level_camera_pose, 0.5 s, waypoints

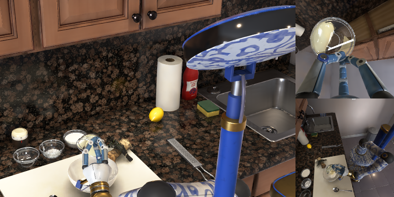R -149 881 1344, -18 -52 83, -25 -80 -55, 4, tips 0 -8 144, -8 8 142, -10 -2 146. Camera 1100, 1 47 88, 100 -3 0
R463720586482448583475420445004t500500500i500500500m500500500

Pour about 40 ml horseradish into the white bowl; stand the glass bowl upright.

R463720586482448583475420445026t496513492i485477480m540499471
